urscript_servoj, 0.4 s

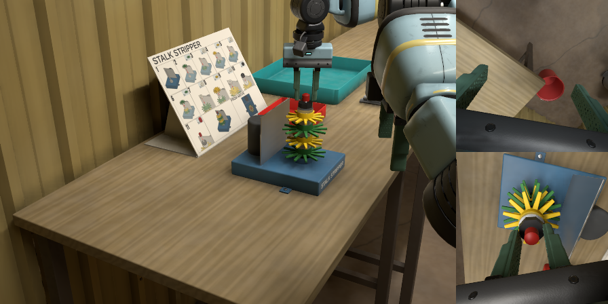R joints -8 135 39 83 124 -85 111, 549 -389 214, 0 0 -100, 100 0 0, 29. L joints 138 18 -67 97 -70 115 -93, 428 56 287, 0 0 -100, 0 100 0, 110. Torso joints 342. Base. Camera 586 820 629, 11 -90 -42, -99 -12 -2
servoj([-0.1409, 2.3602, 0.6782, 1.4402, 2.1662, -1.4886, 1.9312]) # right
rq_move(187) # right
servoj([2.4017, 0.3131, -1.1636, 1.6894, -1.2150, 2.0090, -1.6292]) # left
rq_move(0) # left
set_torso([0.342])
set_base([0.000, 0.000, 0.0000])

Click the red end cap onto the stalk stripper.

servoj([-0.1383, 2.3644, 0.6796, 1.4320, 2.1709, -1.4979, 1.9285]) # right
rq_move(168) # right
set_base([0.000, 0.000, 0.0001])
